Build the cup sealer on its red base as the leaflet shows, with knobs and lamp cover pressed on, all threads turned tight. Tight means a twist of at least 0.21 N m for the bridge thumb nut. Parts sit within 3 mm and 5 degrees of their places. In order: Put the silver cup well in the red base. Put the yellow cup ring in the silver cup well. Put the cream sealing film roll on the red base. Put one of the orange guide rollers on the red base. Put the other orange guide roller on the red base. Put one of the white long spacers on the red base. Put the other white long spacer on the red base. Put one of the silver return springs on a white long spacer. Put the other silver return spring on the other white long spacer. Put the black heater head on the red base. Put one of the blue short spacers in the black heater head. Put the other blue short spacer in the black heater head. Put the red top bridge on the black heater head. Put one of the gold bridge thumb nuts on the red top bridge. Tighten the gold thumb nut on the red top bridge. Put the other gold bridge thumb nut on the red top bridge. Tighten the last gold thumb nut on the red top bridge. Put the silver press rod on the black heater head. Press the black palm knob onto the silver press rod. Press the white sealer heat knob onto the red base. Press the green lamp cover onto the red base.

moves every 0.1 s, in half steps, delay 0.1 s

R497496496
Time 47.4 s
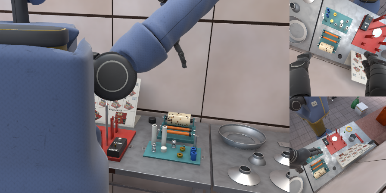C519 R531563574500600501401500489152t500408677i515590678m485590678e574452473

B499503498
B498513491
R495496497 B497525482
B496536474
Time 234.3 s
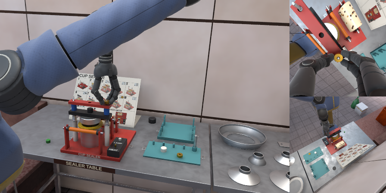C519 R459598530500600501581499559018t500478677i515518678m485519679e529479454

R497498499500574500500t500508497i500498499m500496498
R497498499500590500500t500514496i500494498m500493497e507512500
R497498499500592500500t500517494i500491497m500489496
R497496499502592499500i500491497e506510501
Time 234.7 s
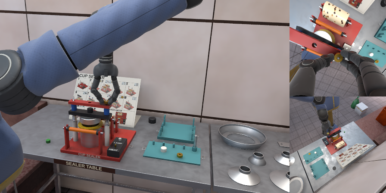C519 R459599530500600500600500499015t500480677i515517678m485518678e530481455

R498498501502594499500m500489496
R498498501500594500500e506512501
R500496500500590500500
R500496500500590500500e502504499
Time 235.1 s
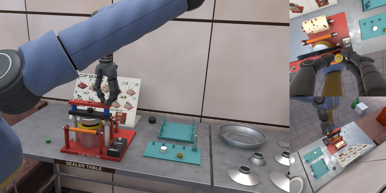C519 R459599531500600500581500441014t500481677i515517678m485518678e531482455

R499498498500590500500e498494497
R499498498502590499500
R499496498502592499500e507510496
R499496498500592500500
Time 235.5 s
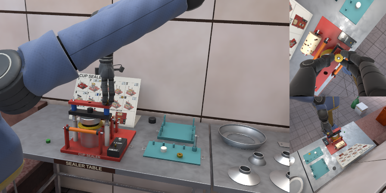C519 R459599531500600501524501403014t500481677i515517678m485518678e531482455

R499498498500592500500e506512501
R499498498500594500500
R499496498500594500500e506512499
R499496498500592500500
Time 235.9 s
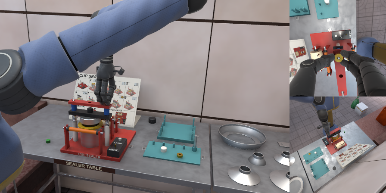C519 R460599531500600500454500411014t500481677i515517678m485518678e532484455

R498498497502592499500e506512498
R498498497502592499500
R496496498500592500500e506512498
R496498498500592500500
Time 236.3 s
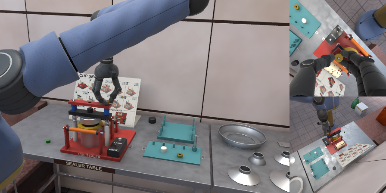C519 R460599530500600501407500462014t500481677i515517678m485518678e533485455

R496498498500592500500e504510500
R496496498500592500500
R496496498500592500500e503508498
R496498498500594500500
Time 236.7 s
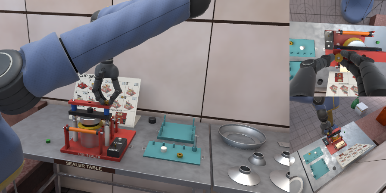C519 R460599530500600500405500532014t500481677i515517678m485518678e533487455

R496496498502594499500
R496498500502592499500e506510499
R496498500500592500500
R496496500500592500500e503508501
